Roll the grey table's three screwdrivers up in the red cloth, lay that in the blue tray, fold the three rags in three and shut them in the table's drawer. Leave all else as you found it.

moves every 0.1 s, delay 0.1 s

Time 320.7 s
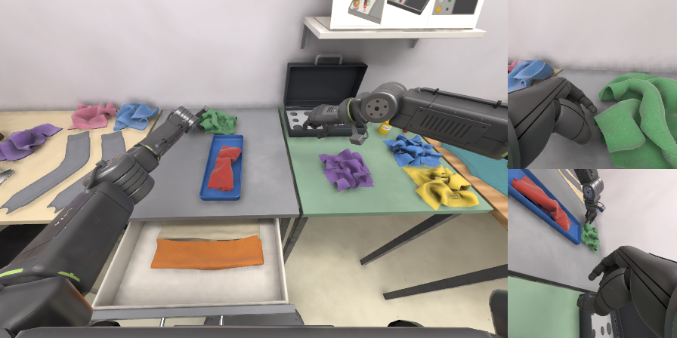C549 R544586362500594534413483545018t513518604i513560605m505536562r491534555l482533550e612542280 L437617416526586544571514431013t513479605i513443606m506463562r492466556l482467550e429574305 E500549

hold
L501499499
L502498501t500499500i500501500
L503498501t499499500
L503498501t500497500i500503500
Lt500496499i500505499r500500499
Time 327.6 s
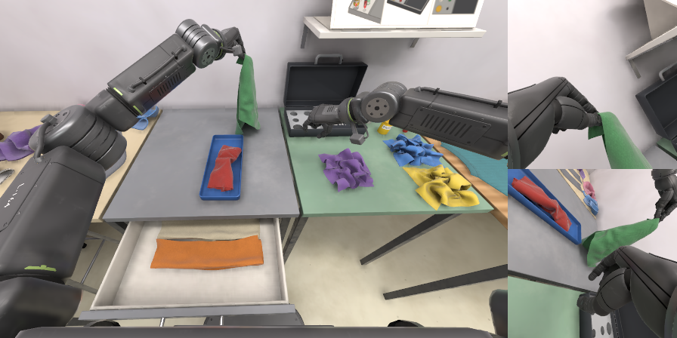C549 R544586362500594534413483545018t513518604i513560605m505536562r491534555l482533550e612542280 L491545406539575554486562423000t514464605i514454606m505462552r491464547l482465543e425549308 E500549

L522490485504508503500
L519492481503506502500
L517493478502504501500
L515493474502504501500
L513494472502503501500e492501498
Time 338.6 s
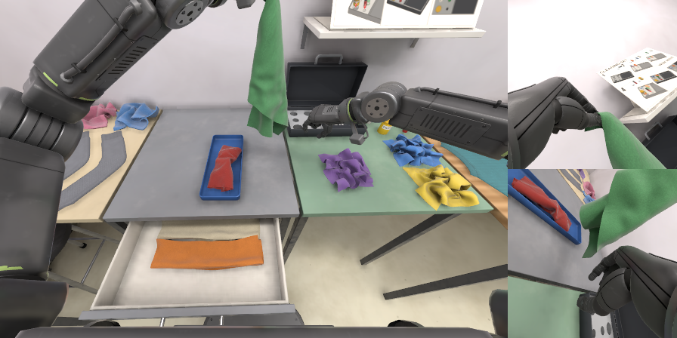C549 R544586362500594534413483545018t513518604i513560605m505536562r491534555l482533550e612542281 L504507365549556567477582448000t514464605i513454606m505462552r491464547l482465543e415540303 E500549

hold
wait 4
R500499500497502504500
R500500501495504508500
R501500502492505512500
R501501502491506514500
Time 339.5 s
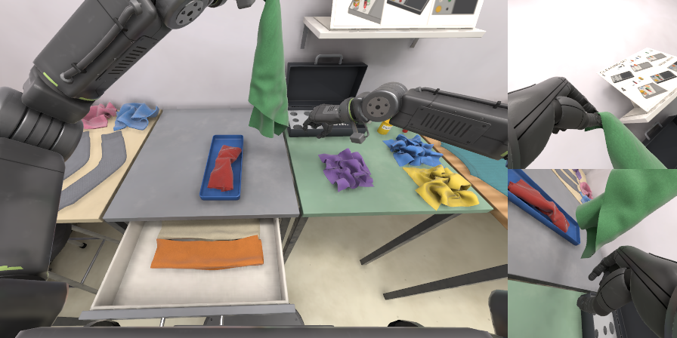C549 R544586362496595531415480548018t513518604i513560605m505536562r491534555l482533550e612543281 L504507365549556567477582448000t514464605i513454606m505462552r491464547l482465543e415540303 E500549

R501500503491507515500
R501501503490507516500
R501501503490507516500
R501502503489507517500
R501502504489508517500
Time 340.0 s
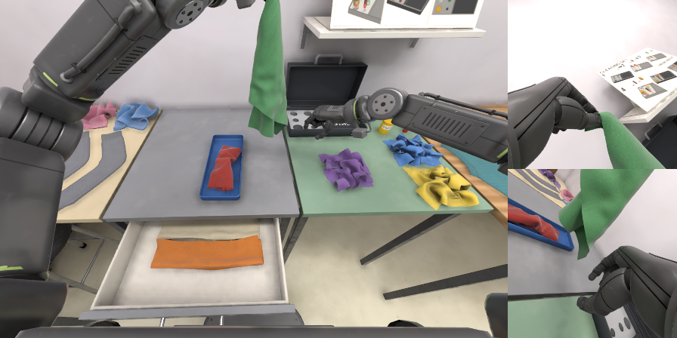C549 R544586363478596519425471559018t513518604i513560605m505536562r491534555l482533550e613546281 L504507365549557567477582448000t514464605i513454606m505462552r491464547l482465543e415540303 E500549

R500502504489508517500
R500502504489508518500
R500503504489508518500i499499500
R501503504488509519500
R501504504488509519500e498510503
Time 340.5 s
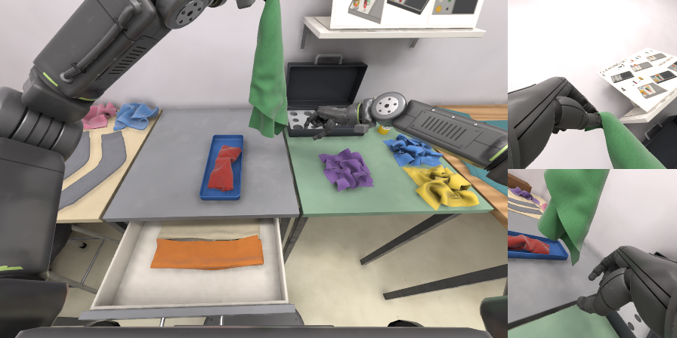C549 R544588365456589508440464572017t513518604i513560605m505536562r491534555l482533550e613552281 L504507365549557567477582448000t514464605i513454606m505462552r491464547l482465543e415540303 E500549

R500503504488509519500e498512502
R500504504488509519500t500501500
R499504504488509519500
R499504504487508519500e497523500
R498505504488508519500e496524501
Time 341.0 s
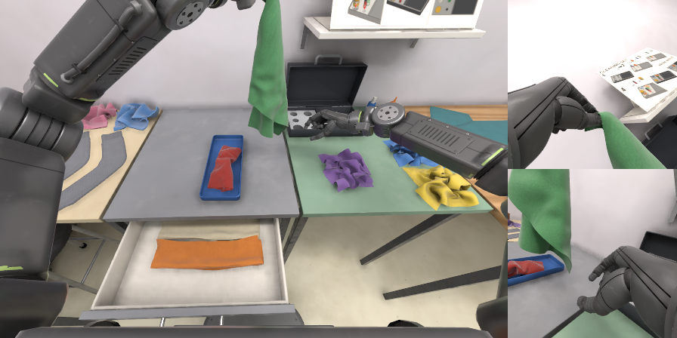C549 R543589367434575500460465585016t513519604i512560605m505536562r491534555l482533550e612557281 L504507365549556567477582448000t514464605i513454606m505462552r491464547l482465543e415540303 E500549

R498505504488508519500e496526499
R496505504488509519500e495525500
R495505504488509519500e494525501
R493505504488509519500e493525501
R491506504488508518500e492525500
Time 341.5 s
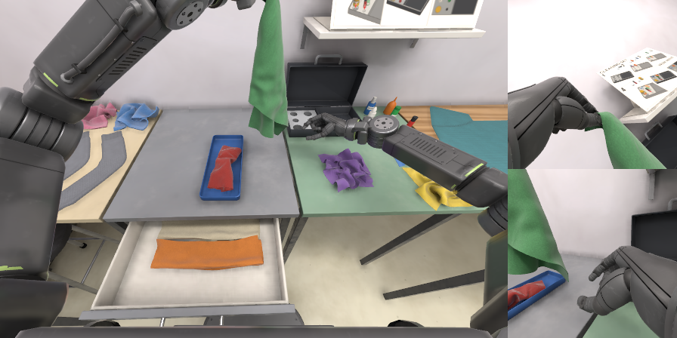C549 R542591369416555497479472594016t513519604i512560605m505536562r491534555l482533550e611566280 L504507365549557567477582448000t514464605i513454606m505462552r491464547l482465543e415540303 E500549

R489505504489508518500e491526500
R487506504489508517500e490525500
R487505504489508517500e490525500
R486505504490507516500e489524500
R486505503490507516500e488524500
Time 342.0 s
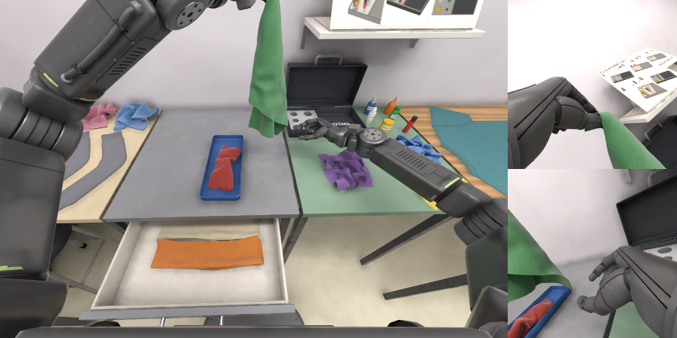C549 R537592371405533500495485599016t513519604i512560605m505536562r491534555l482533550e608576280 L504507365549557567477582448000t514464605i513454606m505462552r491464547l482465543e415540303 E500549

R486505503490507515500e487524500
R487505503491507514500e488522499
R488505503492506513500e487521500
R491503502494504509500e490515500
Re493509501
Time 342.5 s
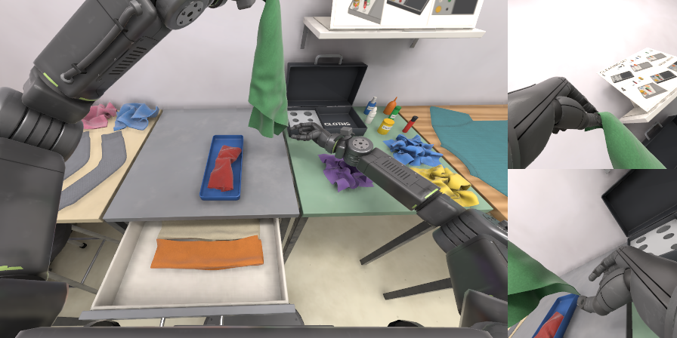C549 R532594373401513506505498600016t513519604i512560605m505536562r491534555l482533550e604585279 L504507365549557567477582448000t514464605i513454606m505462552r491464547l482465543e415540303 E500549

R498499500499501502500
R499499499
hold
hold
R494499500
R489499501
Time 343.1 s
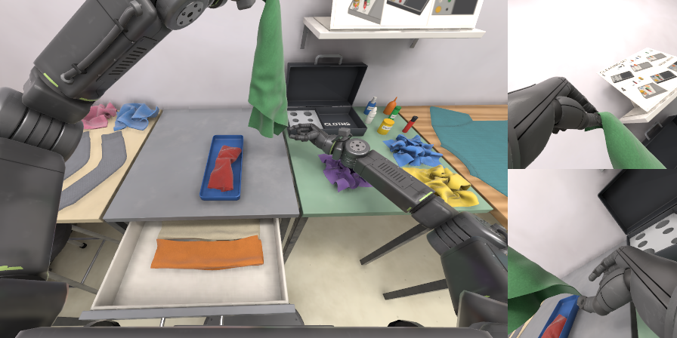C549 R531594373401510507507500600016t513519604i512560605m505536562r491534555l482533550e602588279 L504507365549556567477582448000t514464605i513454606m505462552r491464547l482465543e415540303 E500549

R484499502
R482499503
R480500502
R480499502
R482500501
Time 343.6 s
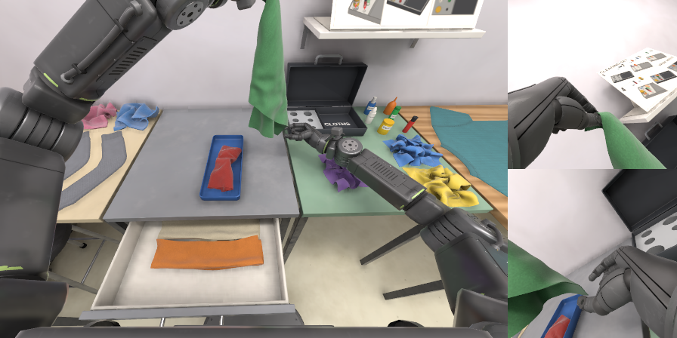C549 R526594375401510507507500600016t513519604i512560605m505536562r491534555l482533550e600588281 L504507365549556567477582448000t514464605i513454606m505462552r491464547l482465543e415540303 E500549

R483500500
R488500500
hold
hold
hold
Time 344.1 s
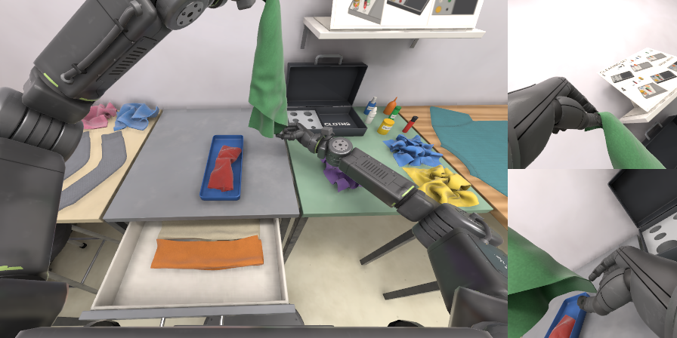C549 R520595375401511507507500600016t513519604i512560605m505536562r491534555l482533550e598588284 L504507365549556567477582448000t514464605i513454606m505462552r491464547l482465543e415540303 E500549

hold
Rt500501500i500497500
Rt500506499i501492498m500500499r500500499l501500499
Rt500504500i500496500m500501500r500499500l501500500
Ri500496499
Rt500499501i500501501m500500501
Rt500501500i500498500
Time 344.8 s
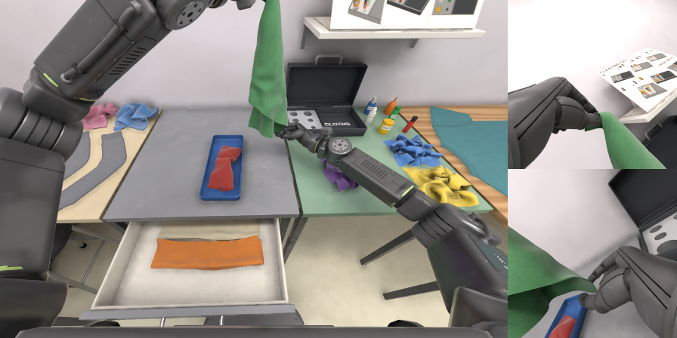C549 R520594375401511507507500600010t513523604i513555605m505537562r491533555l482533550e598588284 L504507365549556567477582448000t514464605i513454606m505462552r491464547l482465543e415540303 E500549

Rt500506499i501493499m500500499r500501499l500500499
Rt500502500i500499500m500500501r500501500l500500501
Rt500505499i500496499m500500499l500500499
Rt500499501i500502501m500500501r500500501l500500501
Ri499500500
Rt500504499i500496499m500500499r500500499l500500499
Rt500501500i500499500m499500500r500499500l501500500
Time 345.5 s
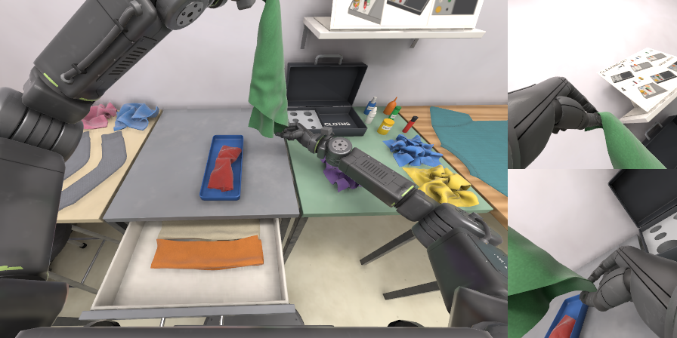C549 R520594375401511507507500600006t513526604i513552605m505537562r492534555l482533550e598588284 L504507365549556567477582448000t514464605i513454606m505462552r491464547l482465543e415540303 E500549

Rt501506499i501495499m500500499r500500499l500500499
Rt500500501i500501501m500500501r500500501l500500501
Rt500503499i500498499
Rt501507498i501494498m500500498r500500498l500500499
Rt499500500i500501500m500500501r500499500l501500500
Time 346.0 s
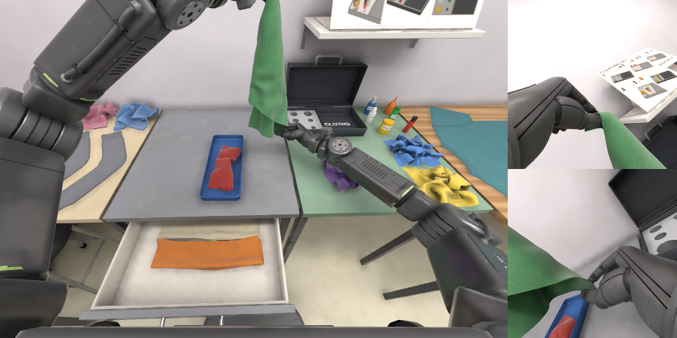C549 R520594375401511507507500600000t513530604i514548604m505537562r492534556l482533550e598588284 L504507365549556567477582448000t514464605i513454606m505462552r491464547l482465543e415540303 E500549

Rt500503499i500498499m500500499r500500499l501500499
Rt500508498i501493498m500500498r500501498l500501498
Rt501512496i502489496r500500497l500500498
Rm500500497r500500498l501500498
Rt501511496i502490496m500500497r500500498l501500498
Rr500500498
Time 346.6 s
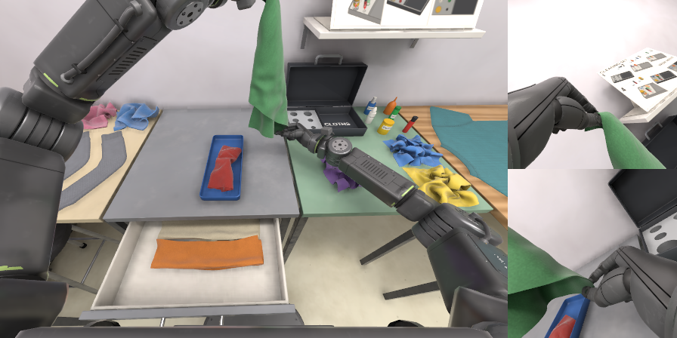C549 R520594375401511507507500600000t513534603i514546604m505537559r492534552l482533547e598588284 L504507365549556567477582448000t514464605i513454606m505462552r491464547l482465543e415540303 E500549

Rm500500497r500500498l500500498
Ri501489496r500500498l500500498
Rm500500498r500500498
Rm500500498r500501498l500501498
Rt501512495m500500498
Ri502489495r500501499
Rm500501498r500501499l500501499
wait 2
Rr499501499
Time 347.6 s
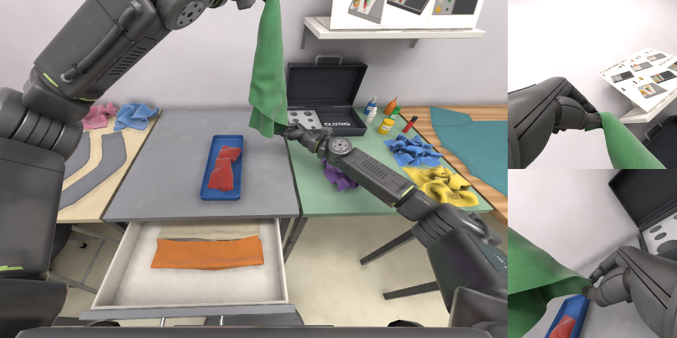C549 R520594375401511507507500600000t513534603i515545604m505538553r492535548l482535543e598588284 L504507365549556567477582448000t514464605i513454606m505462552r491464547l482465543e415540303 E500549

hold
R501498499 L498499499
R506493499503499496500 L490500499498500499500
R512486498507498492500 L480501498496500497500e485501493
R517479498510498488500 L473503498494500495500e479504490
R520476497511497486500e517474500 L469504498493500494500e477505488
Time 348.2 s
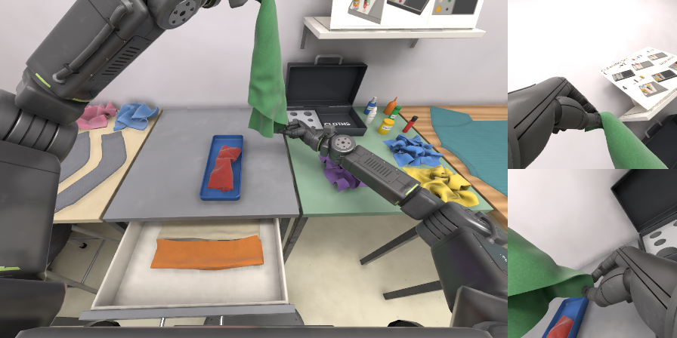C549 R522592375401515506506496600000t513534603i515545604m505538552r491536547l482535543e599586284 L500508365550557565478581445000t514464605i513454606m505462552r491464547l482465543e413541302 E500549

R520473497512497485500e517472500 L468507499493500494500
R520472497512497484500 L469509499492500494500
R519471496513497484500 L470511499492500494500
R519469496513497484500 L471513499492500494500
R518468496513497483500 L473515499492500494500
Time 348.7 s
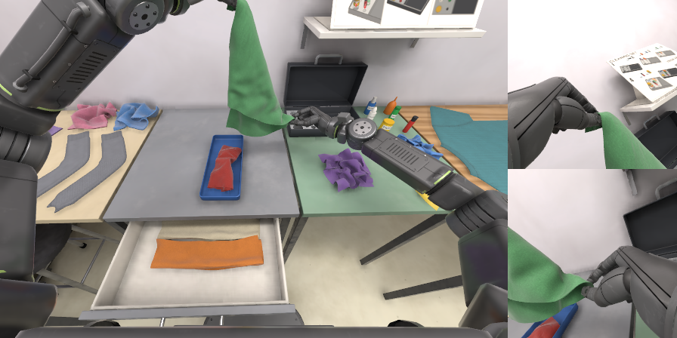C549 R530582374406535507499478598000t514534603i515545604m505538552r491536547l482535543e606575283 L488511365555559559485576437000t514464605i514454606m505462552r491464547l482465543e404543297 E500549

R516467496513496483500 L475516499491500494500
R514465495514496482500 L477520499491500494500
R514463495515496482500 L478523499491500493500
R514461495515496482500 L478529498491501493500
R513460494515496482500 L479533498490501493500
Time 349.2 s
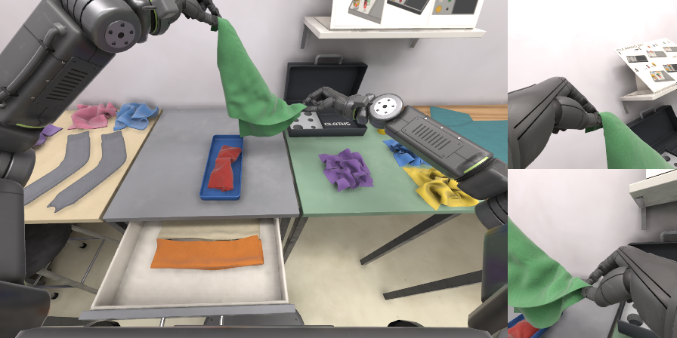C549 R537569373417555511487461591000t513534603i515545604m505538552r491536547l482535543e610565282 L479519365560561552492569429000t514464605i514454606m505462552r491464547l482465543e396548292 E500549

R512459494515496481500 L480538497490500493500
R510458494515496481500e503474500 L483541497490500493500e484518483
R508458494515497481500 L487543497490500493500e485517483
R504459494516496481500 L491543497490500493500
R501459494516496481500 L495543497490500493500
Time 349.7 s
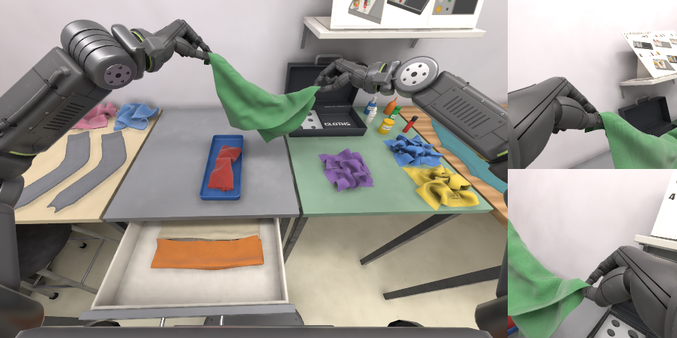C549 R542553372433571521470449581000t513534603i515545604m505538552r491536547l482535543e613556281 L472535364567561543498560420000t514464606i514454606m505462552r491464547l482465543e389556285 E500549

R497460494516496480500 L499543498490500493500
R494460494515497480500 L502543498490501493500
R491461493515497480500 L504544498490501493500
R489462493515497481500 L506544497491500493500
R487464493515496481500 L508543497491500493500
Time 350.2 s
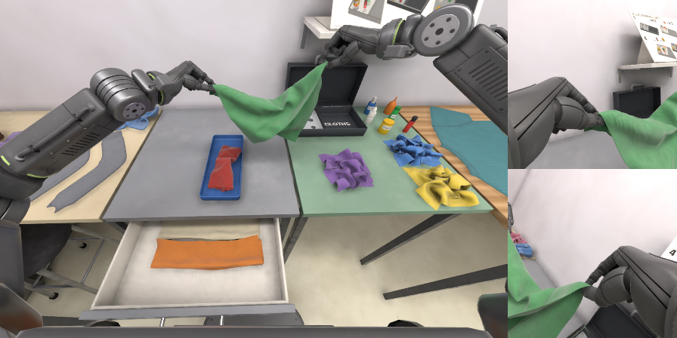C549 R541538370453581534451444567000t513534603i515545604m505538552r491536547l482535543e611547283 L472553363573559534503548412000t514464606i514454606m505462552r491464547l482465543e387564281 E500549

R485466493515496482500 L510541497491500493500
R485469493515496482500 L510538498491500493500
R484473493515496482500e490478506 L511535498491500493500
R484475493515497482500e490480506 L512532498491500494500
R483478493514497483500e489480506 L515530498491500494500
